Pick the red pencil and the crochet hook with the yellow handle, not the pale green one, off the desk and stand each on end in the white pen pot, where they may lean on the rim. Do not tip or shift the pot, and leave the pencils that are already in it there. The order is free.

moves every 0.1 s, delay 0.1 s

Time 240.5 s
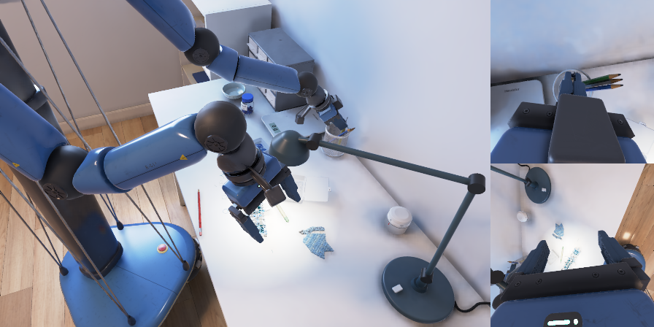C546 R514634344540592498432528433094e419615355 L581685474565575510506507400011e470609464

hold
hold
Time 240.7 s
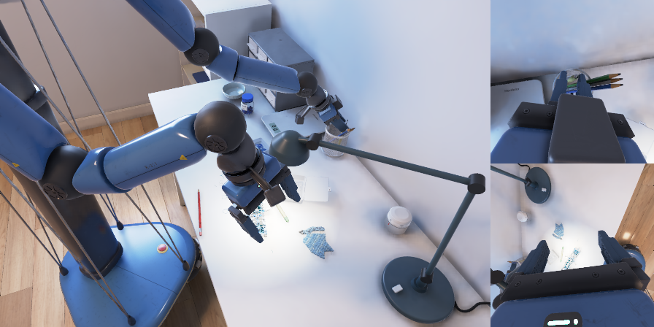C546 R514634344540592498432528433094e419615355 L581685474565575510506507400022e470609464

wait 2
L497493500
L493485499499499499500
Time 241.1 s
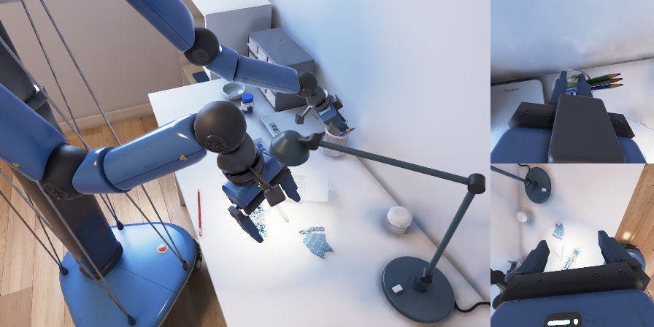C546 R514634344540592498432528433094e419615355 L581685474565575510506507400022e470609464

L485478497498499500500
L476474493496498500508
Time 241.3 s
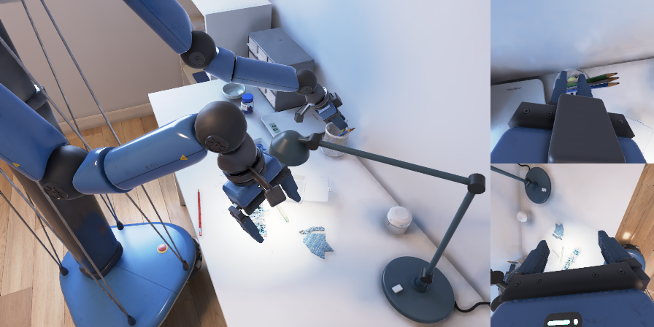C546 R514634344540592498431528433094e419615355 L580682474566575510507507400022e466612464

L463482483488494501500
L451496474480489502500
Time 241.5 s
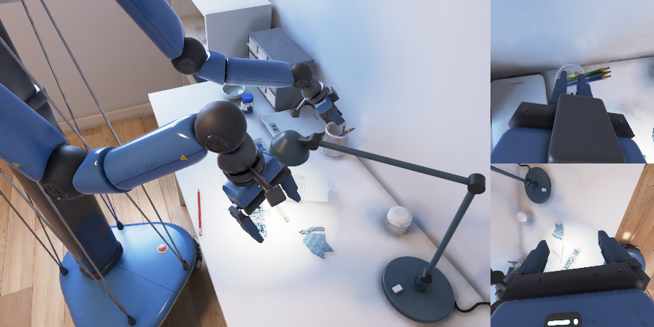C546 R514634344540592498431528433094e419615355 L577678473565575509508505400022e458617463

L447507469476487504500
L446512467474486506500
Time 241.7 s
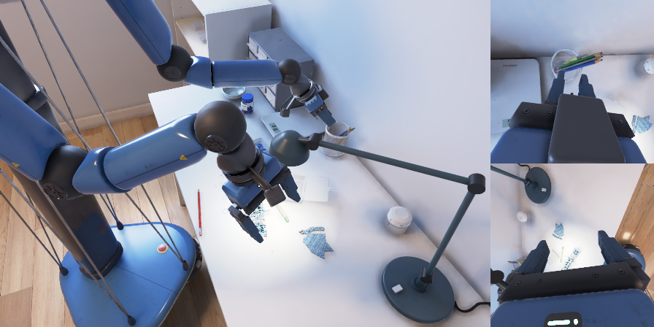C546 R514634344540592498432528433094e419615355 L564675467564577502517489402030e447622462

L446514466473486507500
L446515466473486508500
